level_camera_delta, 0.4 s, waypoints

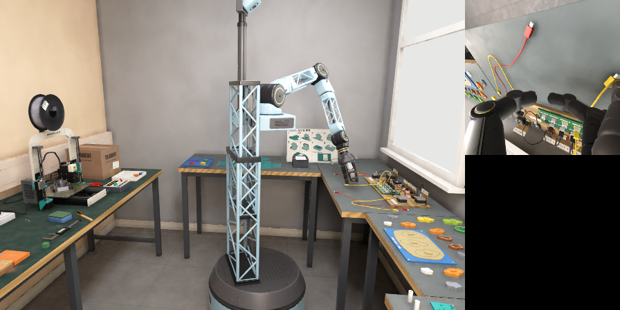R 733 565 1854, 20 86 -47, 31 40 87, 18, tips 0 -22 158, 30 125 156, 0 19 160, -30 123 158. Base. Camera 635, 0 21 98, 100 0 0

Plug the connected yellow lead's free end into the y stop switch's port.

R487501472499500500500t500499500i500500500m500500500r500502498 B500500500
